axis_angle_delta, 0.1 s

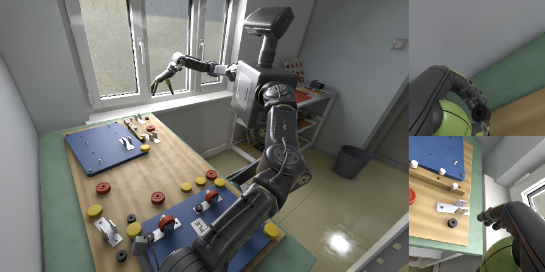R 480 -336 176, -1 0 -100, 99 16 -1, 96, tips 15 -12 123, 21 106 124, 4 106 125, -13 107 122, -28 104 102. L 493 734 57, 0 0 -100, -81 -59 0, 18, tips 15 -30 124, 24 -62 126, 6 -64 125, -10 -41 57, -22 -42 51. Base. Camera 416 800 565, -16 -84 -52, -99 14 8

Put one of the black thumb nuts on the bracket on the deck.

right rotation: 0.94 -0.33 0.01 0.1; thumb: 0.0 0.0 0.0; index: 0.0 0.0 0.0; ring: 0.0 0.0 0.0; little: 0.0 0.0 0.0
left position: 0.0 0.0 0.8; rotation: -0.85 0.44 -0.30 0.1; gripper: 0.4; thumb: 0.2 -1.6 -0.5; index: -0.2 1.0 -0.3; middle: 0.0 0.7 -0.3; ring: 0.0 -0.2 -0.1; little: 0.1 0.1 0.1
base: 0.0 0.0 0.0
